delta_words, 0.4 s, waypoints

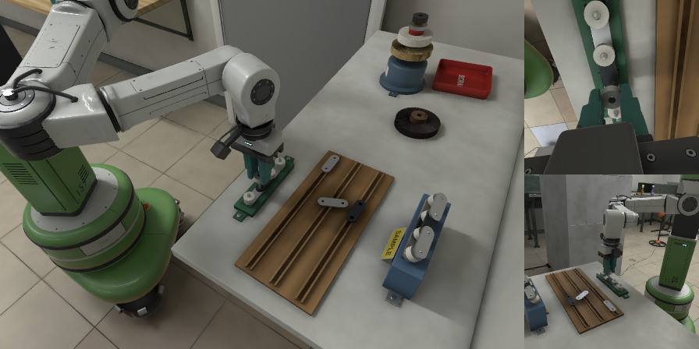R -33 528 496, 0 100 0, 83 0 -55, 22. Base. Camera 593, -4 73 68, 100 5 0

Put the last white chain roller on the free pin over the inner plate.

R left 1 down 9 away 1 close 22 B500500500
